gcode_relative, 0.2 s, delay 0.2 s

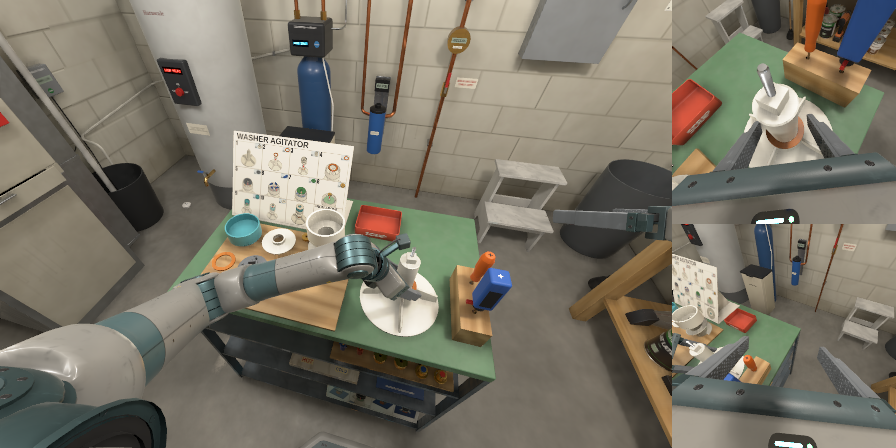R 611 -364 345, 69 35 -63, 37 -92 -11, 128. L 555 -61 89, 41 -47 -78, -76 -65 0, 84. Base. Camera 134 18 704, 68 17 -71, 24 -97 0

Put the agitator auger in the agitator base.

T2 G91 G1 X-6.5 Y7.0 Z16.1
